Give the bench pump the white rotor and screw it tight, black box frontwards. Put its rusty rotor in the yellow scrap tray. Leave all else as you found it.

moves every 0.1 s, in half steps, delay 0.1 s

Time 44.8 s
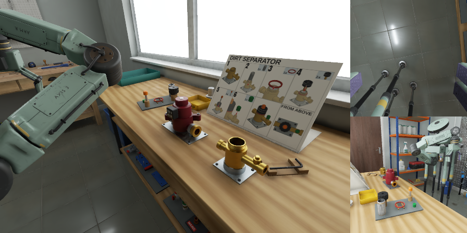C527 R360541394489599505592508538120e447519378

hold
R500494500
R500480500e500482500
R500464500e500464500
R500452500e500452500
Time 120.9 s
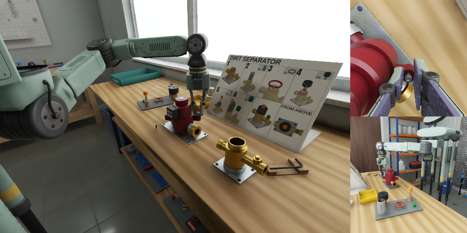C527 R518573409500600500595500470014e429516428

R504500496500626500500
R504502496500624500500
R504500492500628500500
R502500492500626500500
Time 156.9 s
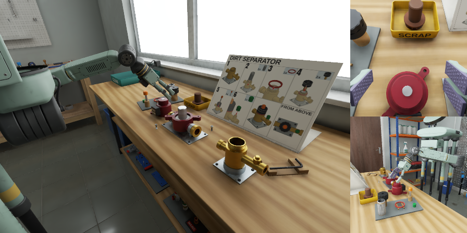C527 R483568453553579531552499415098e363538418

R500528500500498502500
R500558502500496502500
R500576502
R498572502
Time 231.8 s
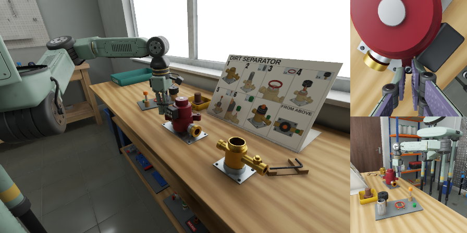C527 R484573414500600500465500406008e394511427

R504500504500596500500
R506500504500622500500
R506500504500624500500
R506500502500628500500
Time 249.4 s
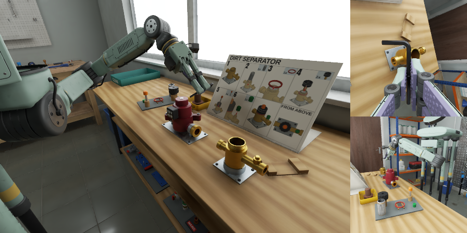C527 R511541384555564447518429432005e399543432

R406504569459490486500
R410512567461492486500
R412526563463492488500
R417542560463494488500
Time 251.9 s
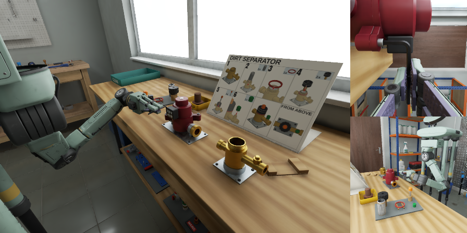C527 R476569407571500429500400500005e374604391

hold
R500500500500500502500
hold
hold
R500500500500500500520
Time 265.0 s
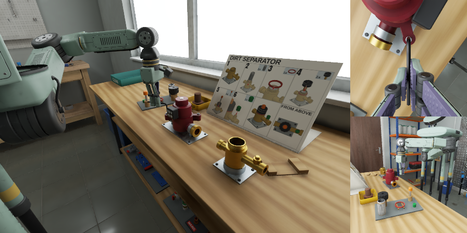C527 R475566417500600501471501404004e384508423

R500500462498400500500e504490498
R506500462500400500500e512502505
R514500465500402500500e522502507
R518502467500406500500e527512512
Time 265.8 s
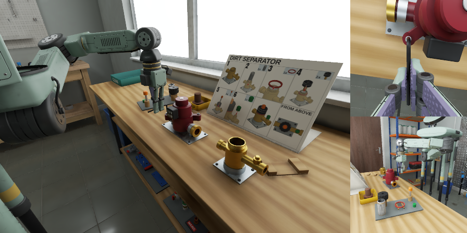C527 R477567405500600500569500427004e389509425

R500506502
hold
hold
hold
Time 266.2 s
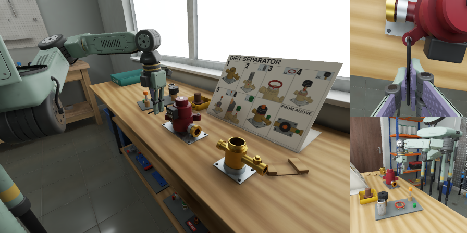C527 R477567406500600500569500427004e389510425

R494502508500530500500
R487504517500558500500
R487504523498570502500
R489502525500570502500
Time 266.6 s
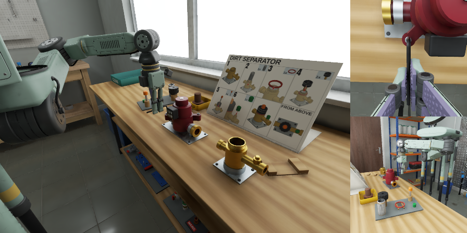C527 R476568408501600500548500412004e386515425

R493502526500570502500
R495502526500568502500
R499502526500568502500
R503502526502566502500
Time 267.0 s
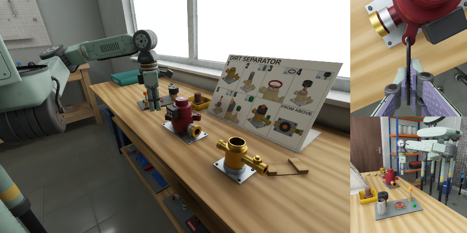C527 R474568413501600499501499400004e385521427

R505502526502566502500e504494500
R509504525502564500500e504488498
R511504523500562500500
R513502523500562500500
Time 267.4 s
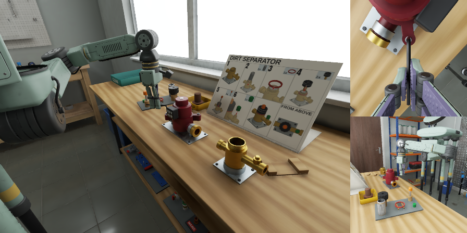C527 R475568418501600500457500410004e386521427

R515502519502560502500e516502505
R515502517502558500500e514480499
R517502515502556500500e514484501
R517502515502552500500e518502505
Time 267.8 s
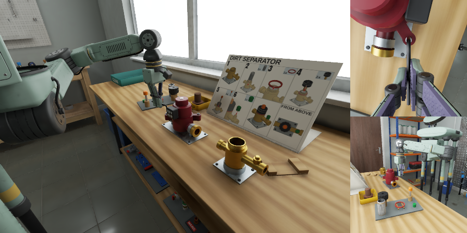C527 R478568422500600499424500435004e389520428

R519502511502550500500e522510507
R520502509500548500500
R520502507500546500500
R520502505502544500500
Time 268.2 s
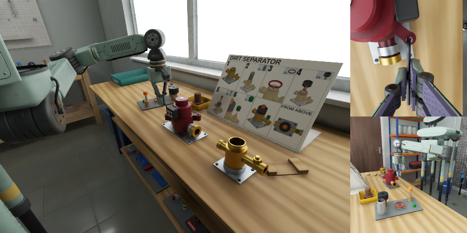C527 R482568424500600499406500465004e393522429

R518502503502542500500
R518502501502538500500e514492501
R516502501500536498500e510478497
R514502499500532498500e508480496
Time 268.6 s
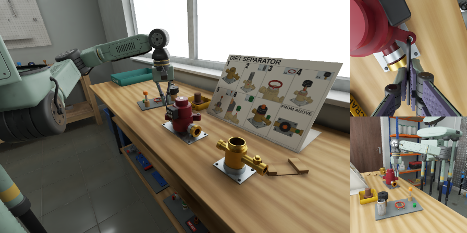C527 R485568425500600500400500494004e397521430

R512502499500528498500
R510502499502522500500
R506502500502512500500
R504502500
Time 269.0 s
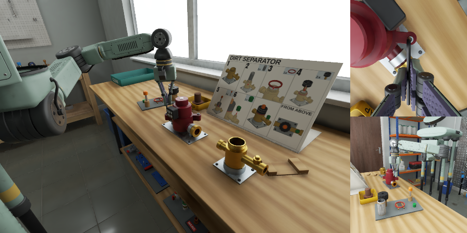C527 R487568425500600500401500512004e398520430

hold
hold
R496502500500494500500
R490502501500488500500
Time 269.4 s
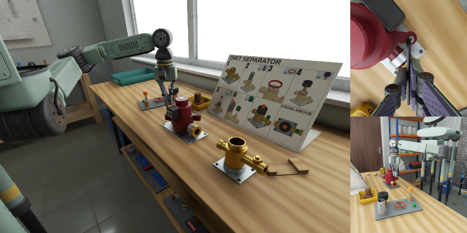C527 R488568425500600499401500512004e398520430

hold
R496500500
R500492500502498500500
R498484500502492500500
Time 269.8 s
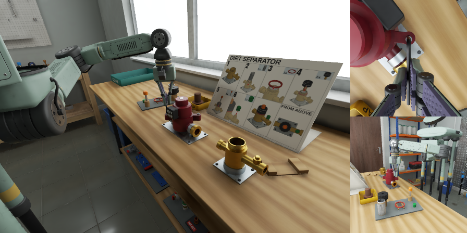C527 R486567425500600500400500508004e397520429

R484486499500460500500
R470494496500424500500
R462500492500406500500
R465500486500404500500
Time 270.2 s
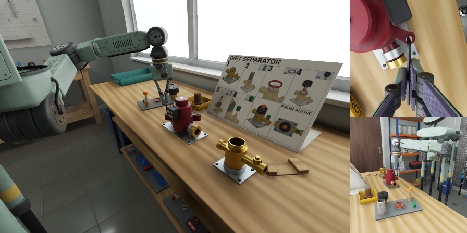C527 R481566424500600500407500464004e392515427

R469500480498402500500
R471500474498400500500
R476500471500402500500
R482500465500400500500e482488491
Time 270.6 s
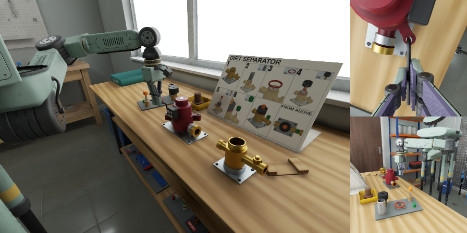C527 R476566419500600500451500413004e385508423

R488500461500400500500e492494496
R494500462498400500500e500504502
R502498462500400500500e508498502
R508500464498406500500e516512509
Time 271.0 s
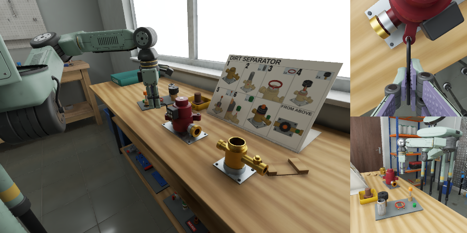C527 R474565411500600500519500402004e385508423

R507506478500440500500e512514509
R502510494
R500510500
R500508500
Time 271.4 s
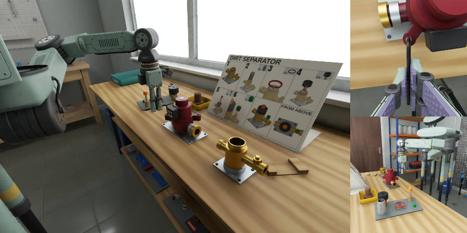C527 R475567408500600500544500410004e386510424

R500506500
hold
hold
R495502510500530502500
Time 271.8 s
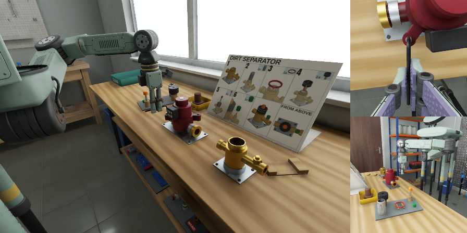C527 R475568408501600500544500410004e386510424

R493502522500558502500
R494502528498572500500
R496502528498572500500
R500502528500572502500
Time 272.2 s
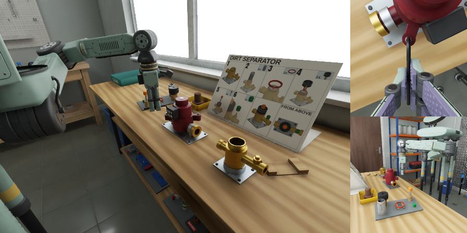C527 R474568413501600499501499400004e384517425

R505502526502572502500
R509502525502568500500
R511502525502566500500
R513502525500566500500e514500503
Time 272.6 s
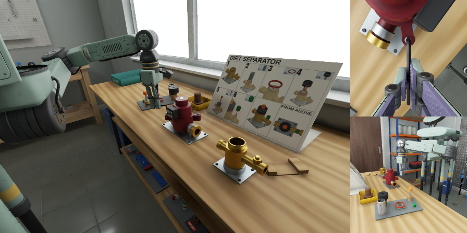C527 R475568419501600500453500412004e386522427

R515502521500564500500e512482499
R517502519502564500500
R519502517502562500500
R521502515502560500500
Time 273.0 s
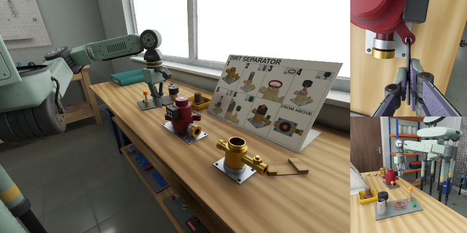C527 R479568423500600499419500441004e389521428

R523502513502558500500
R522502509502556500500e520486501
R522502507502556500500e518478499
R522502503502552500500e520488501
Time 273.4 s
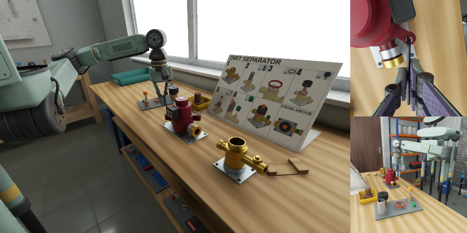C527 R483568425500600499402500478004e394520429

R522502501500550500500
R522502499500548500500
R522502497500548498500
R520502495502546498500
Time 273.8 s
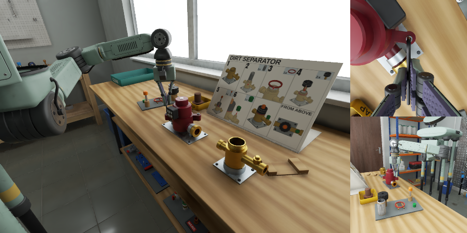C527 R487568425500600499401500513004e398521430

R518502495502544498500
R518502493502542500500
R516502493500538500500
R515502491500536498500e510488499
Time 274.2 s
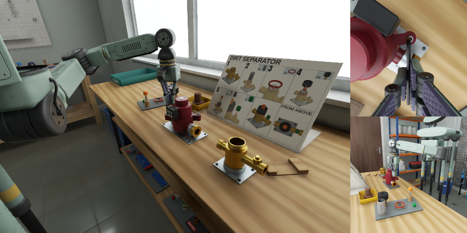C527 R491568424499600500409499542004e403523431

R513502491500532498500e504478496
R511502491500528498500e504480496
R508502494500522500500
R504502496
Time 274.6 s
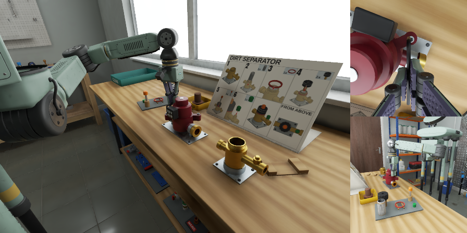C527 R493568422500600499420500560004e404519430

hold
R500502500500500498500
hold
hold
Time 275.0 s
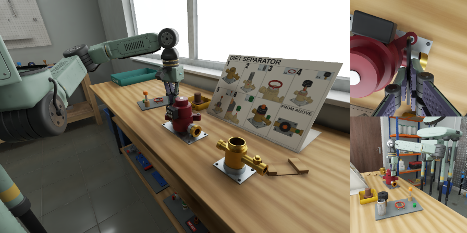C527 R493568422500600499421500562004e404520430

R496500504502496500500
R494500506502492500500
R494500504
R496498502
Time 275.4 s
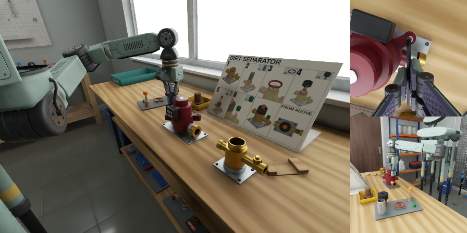C527 R492568423500600500419500559004e403519430

R500492500
R498486502500494500500
R488488507500460500500
R473494513500424500500
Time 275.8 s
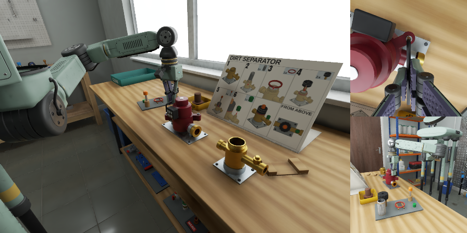C527 R491566423500600500414500550004e402518430

R463498512500404500500
R460500508500402500500
R462500500500404500500
R462500494500402500500
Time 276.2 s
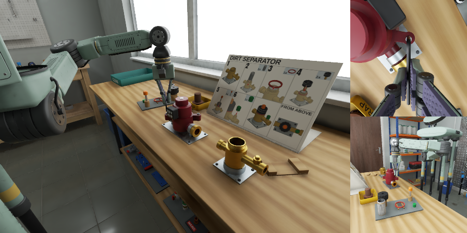C527 R484566425500600500401500485004e394513427

R465500486500400500500
R467500480498402500500
R471500474498400500500e470494490
R476500471500400500500e476494491
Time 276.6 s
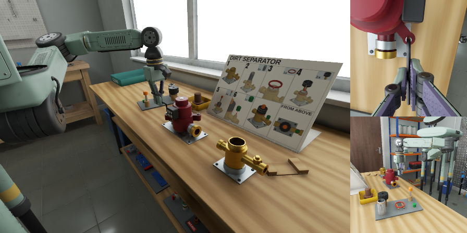C527 R477566421500600500435500424004e386508423

R482500467500402500500e484506497
R488498465500402500500e490496495
R494500462498400500500e500506502
R500500462498402500500e506492498
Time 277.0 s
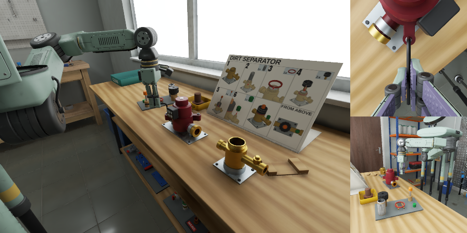C527 R474565414500600500498500400004e384508422

R508500462498400500500e516506507
R514500465500400502500e524504509
R520500467500400500500e531510512
R522500473500410500500e528490504
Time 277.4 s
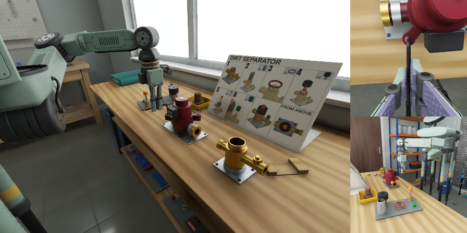C527 R477566406500600500564500423004e388508424

R515504483500442500500e518488501
R504510494
R500512500
R500510500
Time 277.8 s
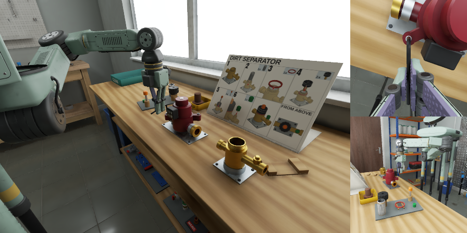C527 R479567404500600500581500442004e391507424

hold
hold
hold
R491500510500530500500
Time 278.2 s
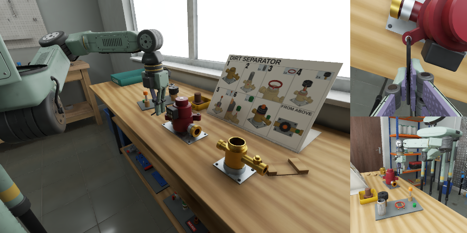C527 R479568404500600500581500442004e391507424

R485502517500558500500
R483502521500570500500
R485502521500568500500
R487502523500568500500
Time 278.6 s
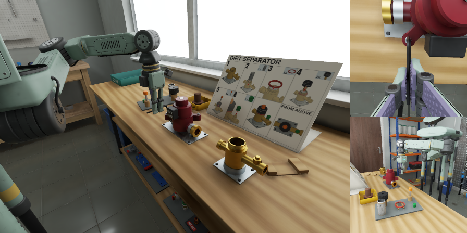C527 R476568408501600500548500413004e387514426

R491502526500568502500
R493500526500568502500
R497500526500566502500
R501502526500564500500
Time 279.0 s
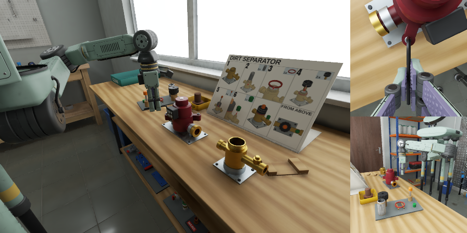C527 R474568413500600500502500400004e385520427

R503502526502562500500e500508502
R507502524502564500500e502490498
R509500523502562502500e506492500
R511502521500560500500e512510505
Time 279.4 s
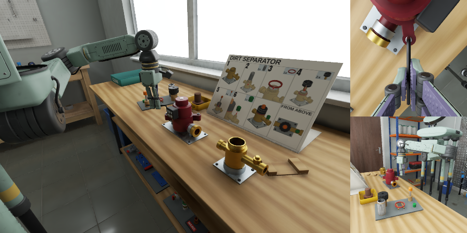C527 R475568418500600500459500409004e386520427

R513502521500558500500
R515502519500556500500e514504505
R515500517502554500500e512480499
R517500515502550500500e512480499
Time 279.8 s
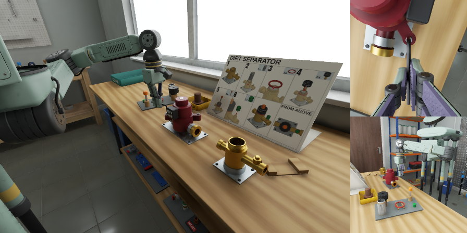C527 R478568422500600499426500432004e388521428

R517500511502548500500
R518502509500548500500
R518502509500548500500
R520502507500546500500
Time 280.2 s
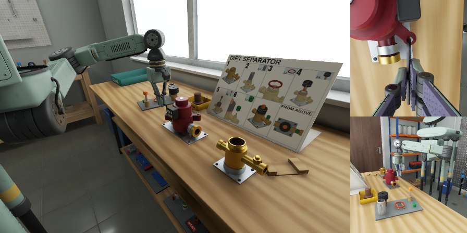C527 R481568424500600499408500462004e392522429

R518502505502542500500
R518502503502538498500
R516502501500538498500e512492501
R516502501500534500500e510474497
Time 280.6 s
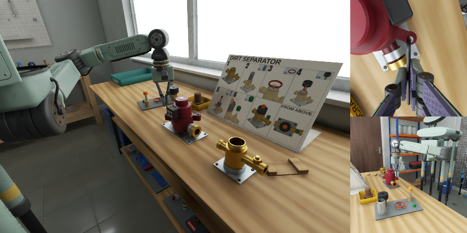C527 R485568425500600499401500490004e396522430

R514500499502532500500e510476497
R512500499502526500500
R508502498500520500500
R504502500500512500500
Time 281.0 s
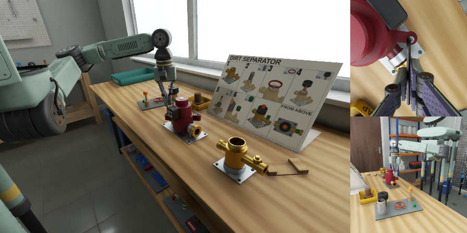C527 R487568425500600500400500509004e398520430

hold
hold
R496500500500494500500
R492500500500490500500
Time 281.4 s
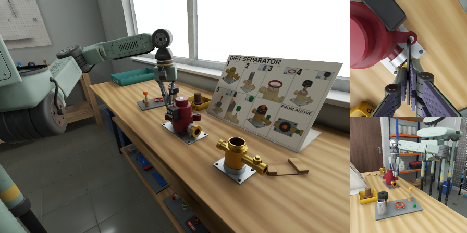C527 R487568425500600500401500510004e398520430

R492500500
R496498500
R500492500
R498484500500494500500
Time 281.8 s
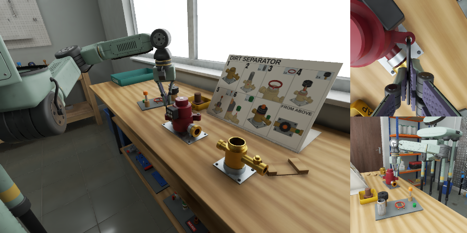C527 R486567425500600500400500507004e397520429

R484486499500460500500
R470494498500424500500
R462500492500406500500
R465500486500402500500
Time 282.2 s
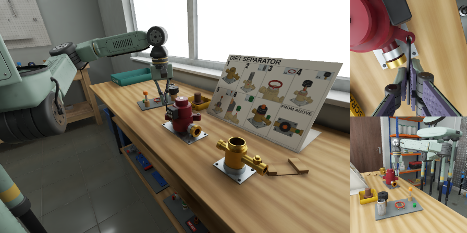C527 R481566424500600500407500464004e391515427

R469500478500402500500
R471500474500400500500
R476500471500400500500e475470483
R482500467498400500500e482492493
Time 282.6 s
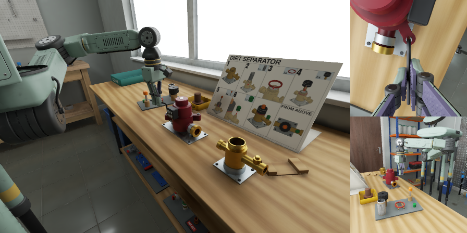C527 R475566419500600501452501412004e385508423

R490500463498402500500e492490494
R496500462498402500500e500500500
R502500462500402500500e508492498
R506500464500406500500e514508507
